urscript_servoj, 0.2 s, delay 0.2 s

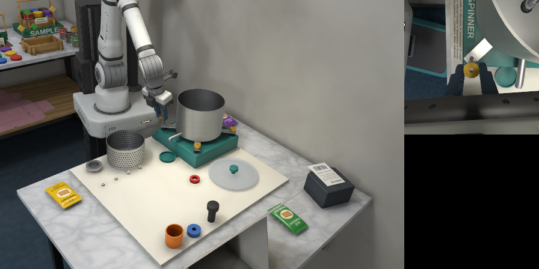R joints -4 3 130 19 53 62, 392 83 140, -10 26 -96, 94 33 -1, 23. Torso joints 415. Base. Camera 1503 -464 872, -70 46 -55, 50 86 9
servoj([-0.0728, 0.0550, 2.2769, 0.3355, 0.9172, 1.0879])
rq_move(201)
set_torso([0.415])
set_base([0.000, 0.000, 0.0000])

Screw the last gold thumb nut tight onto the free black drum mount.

servoj([-0.1094, 0.0789, 2.3066, 0.3561, 0.8585, 1.0949])
rq_move(215)
